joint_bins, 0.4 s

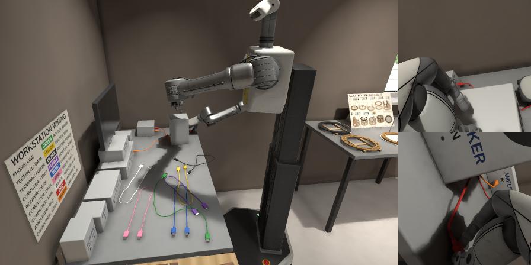R joints -11 40 -21 91 -8 -30 10, 487 -513 16, 21 -50 -84, 92 40 0, 1, tips 16 37 134, 17 61 135, 7 48 75, -11 44 65. L joints 78 2 -88 82 45 -50 68, 538 -316 258, -10 -10 -99, -69 73 0, 13, tips 15 -30 134, 16 -71 135, 7 -47 80, -11 -43 72. Torso joints 878. Base. Camera 225 1138 776, 11 -90 -42, -99 -12 1

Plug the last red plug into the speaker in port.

128 129 128 129 128 127 128 0 128 128 127 128 128 128 128 128 125 128 129 126 128 128 128 128 128 128 128 32 128 128 128 128 128 128 128 128 128 128 128 128 128 128 128 128
